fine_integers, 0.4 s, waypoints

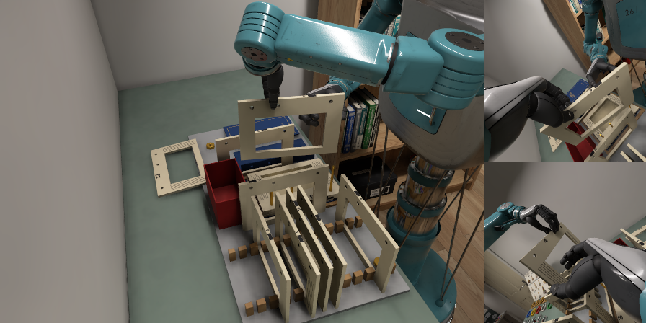R 393 46 267, 18 98 0, 98 -18 0, 45, tips 15 17 124, 24 77 125, 6 77 126. L 530 61 347, -9 -4 -99, 23 97 -6, 3, tips 15 -42 124, 23 -60 125, 7 -59 124. Base. Camera 756 698 748, -18 -75 -64, -96 28 -5
39257,4623,26711,-13410,-11202,-13417,4512,1519,1667,12449,2363,7691,12540,644,7668,12587,53032,6135,34678,-3512,-30314,759,290,1489,-4163,12361,2316,-5988,12493,660,-5917,12441,0,0,0

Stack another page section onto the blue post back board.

39475,5412,26612,-13475,-11158,-13476,4533,1536,1643,12450,2360,7694,12537,639,7639,12585,53019,6139,34711,-3509,-30301,761,0,1495,-5568,11761,2199,-5209,12231,568,-5169,12095,3,-1,0
